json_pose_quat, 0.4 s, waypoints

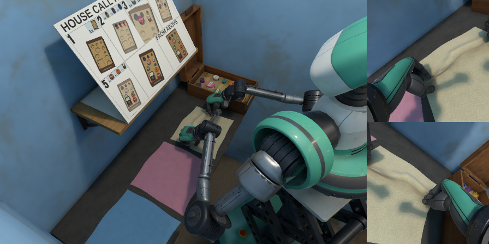R 521 58 16, -3 7 -100, 90 44 1, 0, tips 12 47 124, 22 45 124, 6 60 125, -10 43 56, -22 41 51. L 436 237 15, 4 -10 -99, -90 -44 0, 13, tips 14 -22 125, 16 -57 124, 6 -43 74, -10 -40 65, -21 -39 59. Base. Camera -109 601 912, 56 -34 -76, -54 -84 -3
{"right": {"position": [0.521, 0.058, 0.016], "rotation": [0.030, -0.528, -0.848, -0.023], "gripper": 0.000, "thumb": [0.012, 0.047, 0.124], "index": [0.022, 0.045, 0.124], "middle": [0.006, 0.060, 0.125], "ring": [-0.010, 0.043, 0.056], "little": [-0.022, 0.041, 0.051]}, "left": {"position": [0.436, 0.237, 0.015], "rotation": [0.029, 0.847, -0.529, 0.044], "gripper": 0.013, "thumb": [0.014, -0.022, 0.125], "index": [0.016, -0.057, 0.124], "middle": [0.006, -0.043, 0.074], "ring": [-0.010, -0.040, 0.065], "little": [-0.021, -0.039, 0.059]}, "base": [0.000, 0.000, 0.000]}

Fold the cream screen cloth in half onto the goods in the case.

{"right": {"position": [0.522, 0.058, 0.015], "rotation": [0.030, -0.528, -0.848, -0.022], "thumb": [0.018, 0.075, 0.110], "index": [0.019, 0.033, 0.118], "middle": [0.005, 0.044, 0.118], "ring": [-0.010, 0.042, 0.056], "little": [-0.021, 0.041, 0.052]}, "left": {"position": [0.438, 0.239, 0.009], "rotation": [0.027, 0.847, -0.529, 0.043], "gripper": 0.000, "thumb": [0.018, -0.055, 0.115], "index": [0.020, -0.037, 0.116], "middle": [0.006, -0.043, 0.069], "ring": [-0.010, -0.040, 0.060], "little": [-0.020, -0.039, 0.054]}}
